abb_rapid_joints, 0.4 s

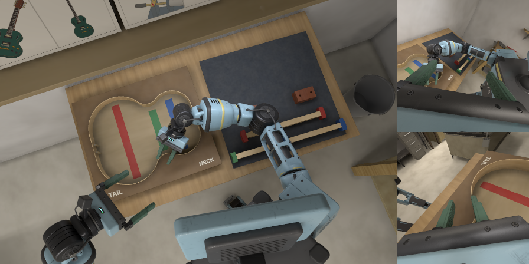R joints 88 29 -63 87 -67 72 -61, 494 -8 126, -26 77 -58, 95 32 1, 37. L joints 107 32 -32 96 -58 85 -4, 431 90 477, -10 -90 -42, -97 0 23, 110. Torso joints 439. Base. Camera 337 -48 1271, 12 -11 -99, -69 -73 0
T_ROB_R: MoveAbsJ [87.5,28.6,-63.3,87.2,-67.0,72.0,-60.7], vmax, fine, tool0;
T_ROB_R: g_MoveTo 36.8;
T_ROB_L: MoveAbsJ [107.5,32.5,-32.0,96.4,-57.8,85.4,-4.4], vmax, fine, tool0;
T_ROB_L: g_MoveTo 110.0;
Set_torso [438.9];
Set_base [0.0,0.0,0.0];

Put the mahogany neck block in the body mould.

T_ROB_R: MoveAbsJ [81.8,47.4,-60.4,108.1,-72.3,59.6,-45.2], vmax, fine, tool0;
T_ROB_R: g_MoveTo 98.4;
T_ROB_L: MoveAbsJ [107.6,32.5,-32.0,96.4,-57.8,85.4,-4.4], vmax, fine, tool0;
